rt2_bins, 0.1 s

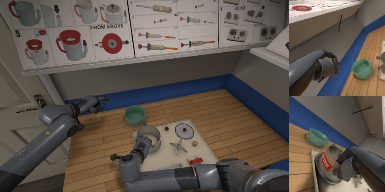R 489 -144 70, 25 -23 -94, 68 -65 34, 0, tips 16 40 123, 24 54 125, 6 54 124, -13 41 58. L 655 30 248, 31 -31 -90, -63 65 -43, 0, tips 35 -77 94, 29 -110 121, 6 -40 65, -13 -37 60. Base. Camera 149 -28 743, 71 -25 -66, -33 -94 0

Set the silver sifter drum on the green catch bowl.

0 129 128 138 128 128 130 255 128 128 128 128 128 128 128 128 128 128 128 128 128 128 128 128 128 128 255 128 128 128 128 128 128 128 128 128 128 128 128 128 128 128
